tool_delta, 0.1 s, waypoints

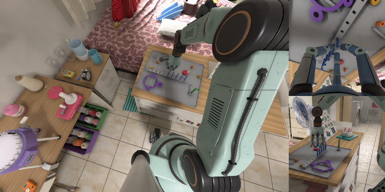R 194 595 445, 0 100 0, 35 0 94, 20, tips 0 -18 146, 15 9 146, -16 9 147. Base. Camera 704, 0 93 36, 100 0 0

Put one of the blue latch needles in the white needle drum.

R501501529i500500500m500500500
